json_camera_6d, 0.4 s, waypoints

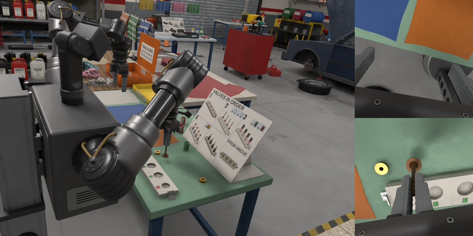R -47 106 1220, -10 91 41, 51 40 -76, 6. L -288 -162 1407, -11 91 41, 51 40 -76, 110. Base. Camera 697, 11 -91 -41
{"right": {"position": [-0.047, 0.106, 1.220], "rotation": [0.852, -0.131, 0.508, 0.514, 0.402, -0.758], "gripper": 0.006}, "left": {"position": [-0.288, -0.162, 1.407], "rotation": [0.851, -0.127, 0.510, 0.514, 0.403, -0.757], "gripper": 0.110}, "base": [0.000, 0.000, 0.000]}

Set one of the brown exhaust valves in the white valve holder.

{"right": {"position": [-0.036, 0.149, 1.076], "rotation": [0.851, -0.129, 0.508, 0.514, 0.402, -0.758], "gripper": 0.000}, "left": {"position": [-0.288, -0.162, 1.407], "rotation": [0.851, -0.128, 0.509, 0.514, 0.403, -0.757], "gripper": 0.110}, "base": [0.000, 0.000, 0.000]}
